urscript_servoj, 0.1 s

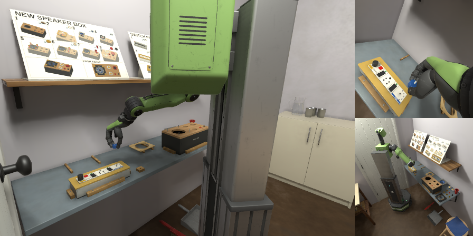R joints -37 46 129 -66 71, 306 -344 927, 3 1 -100, 84 -54 2, 17, tips 15 30 124, 23 61 125, 6 62 125, -10 44 56. Torso joints 839. Base. Camera 119 477 1271, -12 -96 -25, -99 12 3
servoj([-0.6531, 0.8080, 2.2592, -1.1487, 1.2349])
rq_move(210)
set_thumb([0.015, 0.030, 0.124])
set_index([0.023, 0.061, 0.125])
set_middle([0.006, 0.062, 0.125])
set_ring([-0.010, 0.044, 0.056])
set_torso([0.839])
set_base([0.000, 0.000, 0.0000])

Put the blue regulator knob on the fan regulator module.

servoj([-0.6588, 0.8158, 2.2676, -1.1535, 1.2433])
rq_move(250)
set_thumb([0.017, 0.048, 0.118])
set_index([0.022, 0.052, 0.122])
set_middle([0.006, 0.053, 0.121])
set_torso([0.811])
set_base([0.000, 0.000, 0.0001])
